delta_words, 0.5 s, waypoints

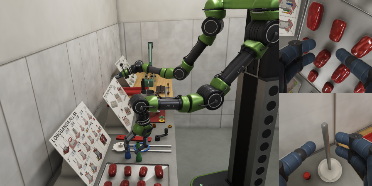R -230 538 1795, -77 43 47, 52 0 85, 28, tips 0 -23 146, 12 22 146, -12 22 146. L -67 630 905, -46 88 -11, 85 48 20, 29, tips 0 24 146, 12 -22 147, -12 -22 147. Base. Camera 1567, -2 36 93, 100 5 0

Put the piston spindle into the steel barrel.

R left 35 down 19 away 21 tipaway 0 open 1t500500500i500501500m500501501 L right 0 tipaway 0t500500500i500500500m500500500 B500500500
